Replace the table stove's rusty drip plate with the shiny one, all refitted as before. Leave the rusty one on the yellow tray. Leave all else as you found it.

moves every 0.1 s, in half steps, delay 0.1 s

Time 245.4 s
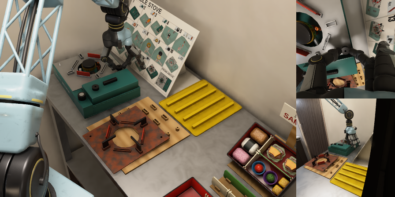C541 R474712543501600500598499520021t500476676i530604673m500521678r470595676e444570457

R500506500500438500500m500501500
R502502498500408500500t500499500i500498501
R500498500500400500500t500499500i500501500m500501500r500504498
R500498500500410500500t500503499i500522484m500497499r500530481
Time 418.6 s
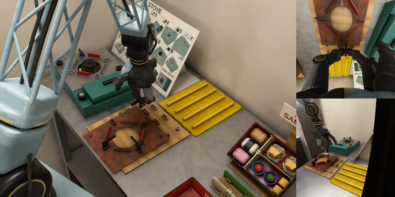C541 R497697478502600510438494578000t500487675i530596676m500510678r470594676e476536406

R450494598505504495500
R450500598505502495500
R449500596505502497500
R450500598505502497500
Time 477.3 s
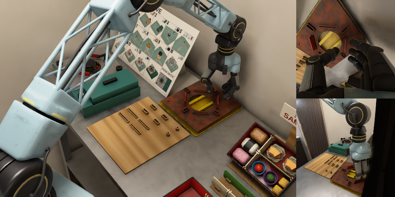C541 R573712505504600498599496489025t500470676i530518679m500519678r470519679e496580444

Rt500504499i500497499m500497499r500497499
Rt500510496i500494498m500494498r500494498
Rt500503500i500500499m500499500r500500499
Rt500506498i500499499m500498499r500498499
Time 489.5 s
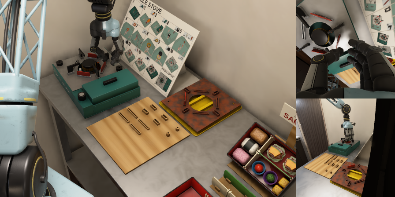C541 R466700540505600499599496511012t500482676i530516678m500517679r470516678e435563452

R562498472500432500500
R562498472500430500500
R562500474500430502500
R562500472500432502500
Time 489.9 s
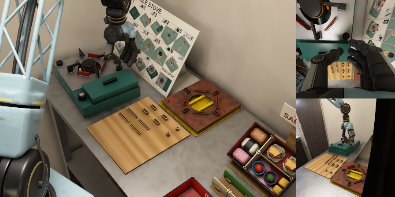C541 R479700534504600502580496559012t500482676i530516678m500517679r470516678e449559447

R562500474502432500500
R562498474502432500500
R562500472500432502500
R564500474500430502500
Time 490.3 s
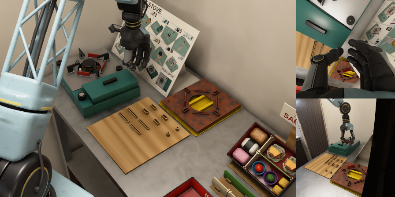C541 R493700529502600503540496591012t500482676i530516678m500517679r470516678e464557442

R562500474500430500500
R562500474500432500500
R562500474498432500500
R564500474498432500500
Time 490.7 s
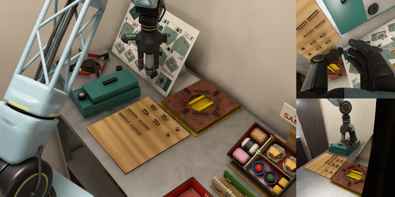C541 R506700523500600503489497599012t500482676i530516678m500517679r470516678e479558435

R562498474500432500500
R562500474500430500500
R562500474500430500500
R562502474500432502500
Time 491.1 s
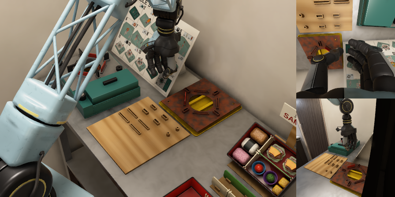C541 R522700516498600502435498576012t500482676i530516678m500517679r470516678e496561427

R562500474500432500500
R560500476500432500500
R547504480498432500500
R538510485500434500500
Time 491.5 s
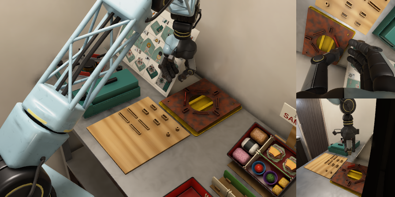C541 R533700512497600500408497540012t500482676i530516678m500517679r470516678e505564422

R536530485500454500500
R536548485500476500500
R523554491500490500500
R509544495
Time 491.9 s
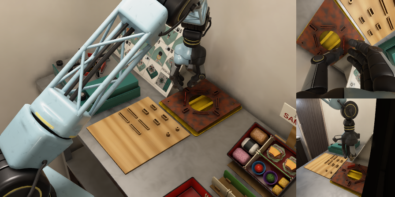C541 R541708508497600499401497511012t500482676i530516678m500517679r470516678e514571419

R500522498
hold
hold
R500500500
R500504500
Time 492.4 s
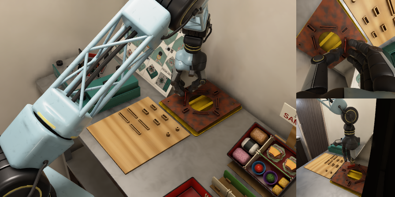C541 R541712508497600499401497511012t500482676i530516678m500517679r470516678e515574420

R500516502502500500500
R500530502
R500540502502500500500
R500542502
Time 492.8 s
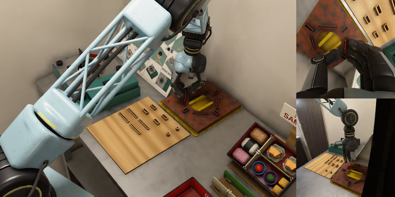C541 R541716508497600500401497511012t500482676i530516678m500517679r470516678e516576421

R500532500
R500520498
R498510498
hold
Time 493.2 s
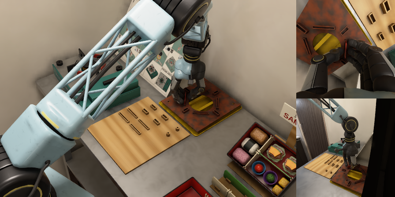C541 R541723509497600500401497511012t500482676i530516678m500517679r470516678e518580423

hold
Rt500502500i500498500m500497500r500498500
Rt500505500i500495500m500494500r500495500
Rr500495500
Rt500505500i500495500m500494500r500494500
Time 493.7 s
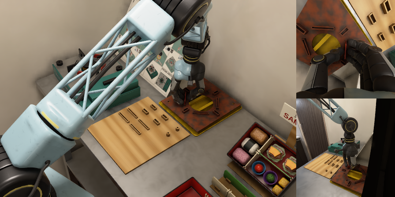C541 R541723508497600500401497511008t500483676i530515678m500515679r470515678e518580423

Rt500505500i500495500m500494500r500494500
Rt500505500i500495500
Rt500502499i500499499m500498499r500499499
Rt500505497i500499498m500497497r500498498
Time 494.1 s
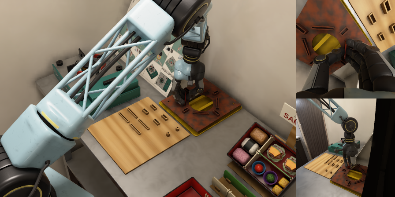C541 R541723508497600500401497511000t500487677i530510679m500510679r470509679e518580423

R502498500t500508496i500498498m500496497r500497498
R502490500
R502480500i500496499m500495498r500496498
R500472500
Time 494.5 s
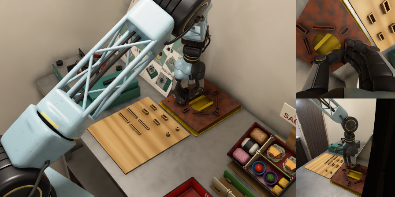C541 R541722509497600500401497511000t500488676i530510678m500510678r470510678e518579423

R500472498
R500482498
hold
hold
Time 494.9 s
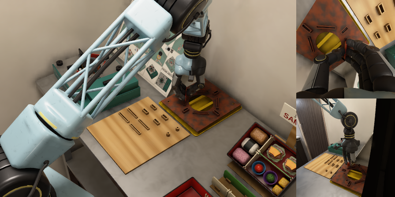C541 R541717508497600500401497511000t500488676i530510678m500510678r470509678e517576421

hold
R500476500
R498450500
R490424503
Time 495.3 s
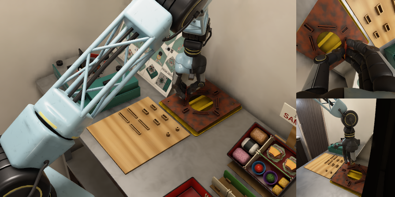C541 R541712509497600501401497511000t500488676i530510678m500510678r470509678e516573420

R477416509
R447436519500502500500
R418466527502502500500
R402486535
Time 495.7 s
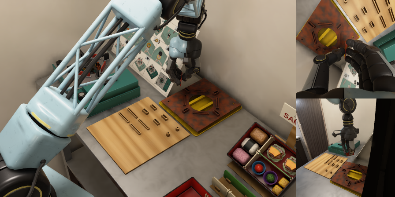C541 R533699511497600501401497512000t500488676i530510678m500510678r470509678e510566418

R400496535502502500500
R398500535
R398500535502502500500
R398500535502502500500
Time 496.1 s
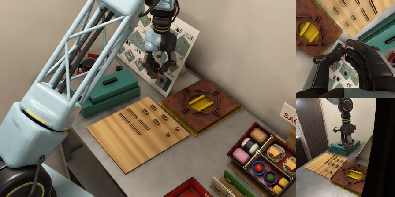C541 R511698519498600503401497513000t500488676i530510678m500510678r470509678e501562423

R400500535
R401500533504502499500
R401500533
R400498535r500497500
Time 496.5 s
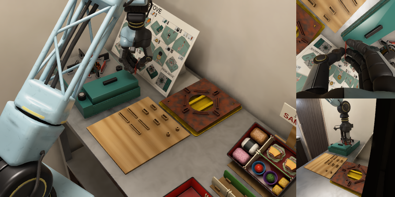C541 R489699527499600505401498514000t500488676i530510678m500510678r470509678e490560430

R400500535502502500500
R400500535504502501500
R398498535e456504528
R400498535504502501500e454506530
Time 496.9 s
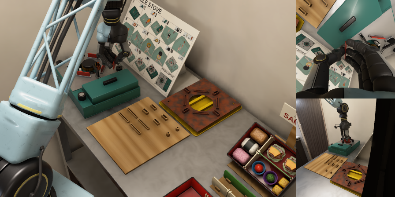C541 R465698536499600507401498515000t500488676i530510678m500510678r470509679e477560439

R401500533e449508531
R399500533502502498500e445508531
R400500535504502499500
R400500535
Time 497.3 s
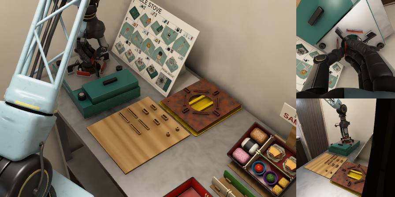C541 R445698543500600509401498517000t500488676i530510678m500510678r470509679e468562444

R405502532
R424516524502502500500
R449532517
R477536509502500500500
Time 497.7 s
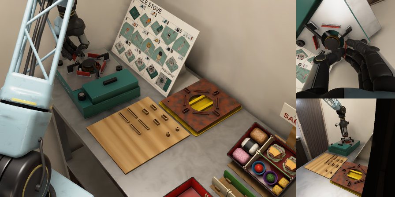C541 R427701549500600510402498518000t500488676i530510678m500510678r470509679e457565451

R494528503
R502514498
R502504498
hold
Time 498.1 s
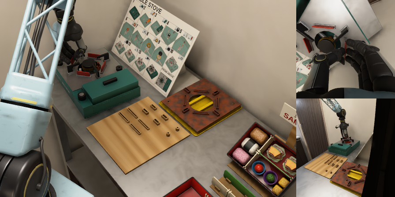C541 R425706550500599511402498518000t500488676i530510678m500510678r470509679e455569454

hold
R502502500
R502506500502500500500
R502510502504502501500
R502510502i500497499r500496498
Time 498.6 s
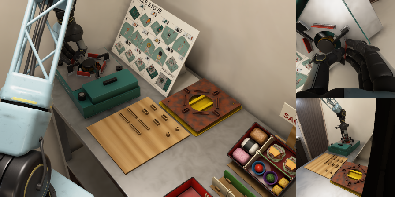C541 R425707550500599512402498518000t500488676i530510678m500510678r470509679e455569454

R500510500
R500510500
R501508496
R499504494
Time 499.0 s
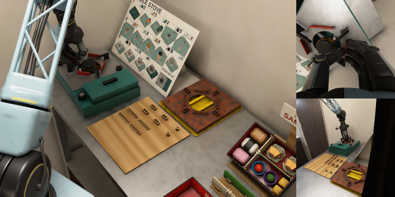C541 R426709551500599512402498519000t500488676i530510678m500510678r470509678e455570455

R498502498494500503500
R501504506479500505500
R505506509479500505500
R501508506490500503500
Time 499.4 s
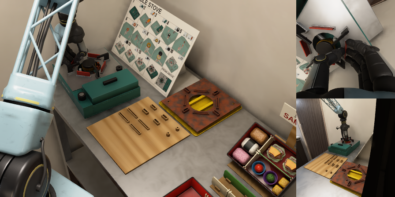C541 R426710551498600503402497519000t500488676i530510678m500510678r470509678e456574457

hold
R500502500
hold
hold
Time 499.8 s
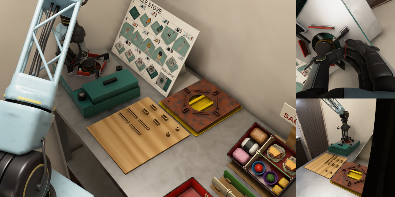C541 R426711551497600501402497519000t500488676i530510678m500510678r470509678e457577459

Rm500496499r500497499
Rt500503498i500498499m500498499r500499499
Rt500499500i500501500m500500499r500500499
Rm500501500r500501500
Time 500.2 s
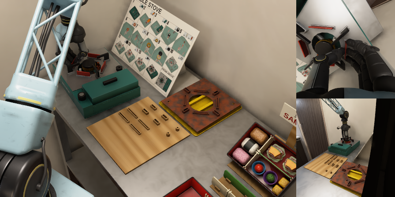C541 R426711551497600501402497519000t500487676i530510678m500510678r470509678e457577459

Ri500501500
Rt500499500i500501500m500501500r500501500
Rt500498500i500502500m500502500r500502500
Rt500497500i500503500m500503500r500503500
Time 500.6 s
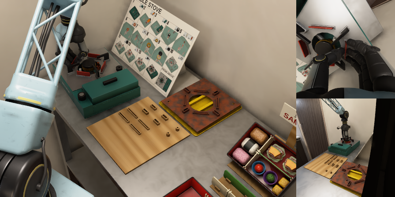C541 R426711551497600501402497519002t500486676i530512678m500511678r470510678e457577459

hold
Rt500499500m500502500r500503500
hold
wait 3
R500488500
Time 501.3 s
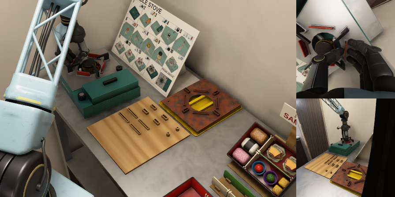C541 R426711551497600501402497519008t500484676i530515678m500514678r470514678e457577459

R500476500
R500466498
R500456498
R502434498
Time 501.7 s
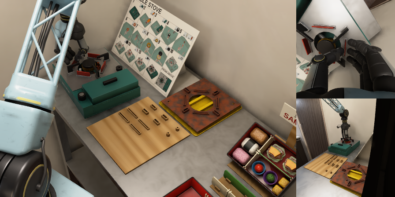C541 R426707551497600501402497519008t500484676i530515678m500514678r470514678e457574458

R507414493t500498500i500501500m500502500r500502500
R524410475t500495500i500505500m500505500r500505500
R542420459t500491500i500508500m500508500r500508500
R551434452t500489500i500511500m500510500r500510500
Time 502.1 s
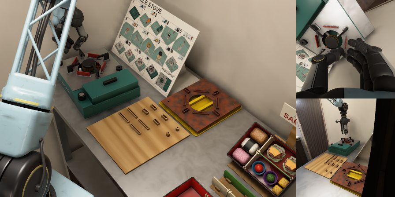C541 R429688547497600502402497519013t500481676i530517678m500517678r470517678e460561447

R549444452t500488500i500511500m500511500r500511500
R538458461t500488500i500512500m500512500r500512500
R526472473t500488500i500512500m500512500r500512500
R514486488t500488500i500512500m500512500r500512500
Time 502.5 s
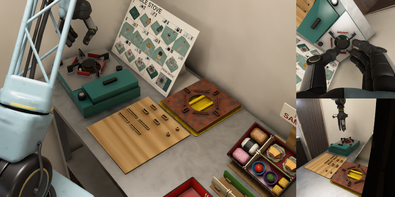C541 R438677539497600502402497519036t500470676i530529678m500528678r470529678e463554439

hold
hold
hold
Rt500497500i500502500m500503500r500503500
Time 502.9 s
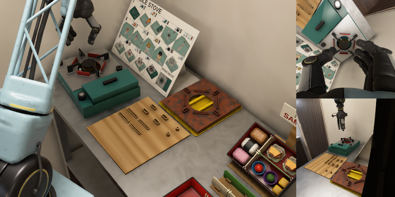C541 R439676537497600501402497519059t500458676i530540678m500540678r470540678e464552437

Rt500494500i500506500m500506500r500506500
Rt500491500i500509500m500509500r500509500
Rt500489500i500511500m500511500r500510500
Rt500488500i500511500m500511500r500511500
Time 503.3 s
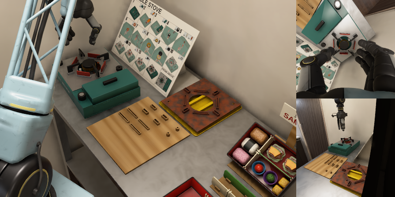C541 R439676537497600501402497519071t500452676i530547678m500547678r470547678e464552437

Rt500487500i500511500m500511500r500511500
Rt500487500i500512500m500511500r500512500
Rt500487500i500512500m500512500r500512500
Rt500488500i500512500m500512500r500512500
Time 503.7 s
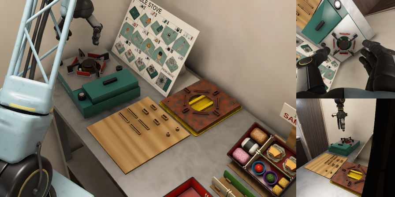C541 R439676537497600501402497519099t500438676i530561679m500560679r470560678e464552437

Rt500488500i500511500m500512500r500511500
Rt500487500i500511500m500511500r500511500
Rt500486499i500511499m500511499r500511499
Rt500486499i500511499m500511499r500512499
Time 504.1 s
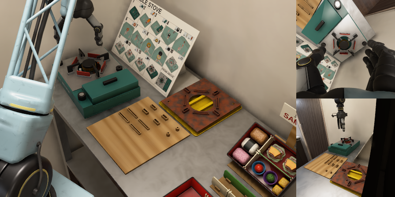C541 R439676537497600501402497519128t500424676i530575679m500575679r470575679e464552437

Rt500489500i500511500m500511500r500512500
Rt500491500i500511500m500510500r500510500
Rt500493500m500506500r500506500
Rt500496500m500503500
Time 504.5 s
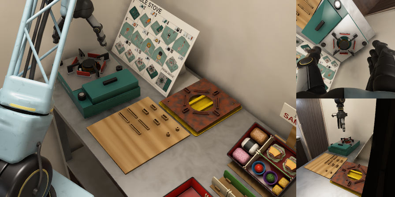C541 R439676537497600501402497519152t500410676i530590678m500589678r470589678e464552437

hold
hold
hold
hold
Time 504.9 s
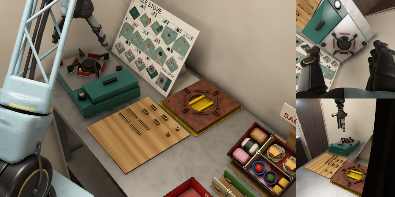C541 R439676537497600501402497519152t500407676i530591678m500591678r470591678e464552437

hold
hold
hold
hold
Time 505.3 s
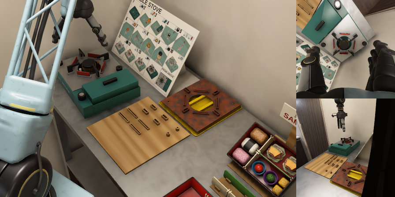C541 R439676537497600501402497519152t500407676i530591678m500591678r470591678e464552437

done
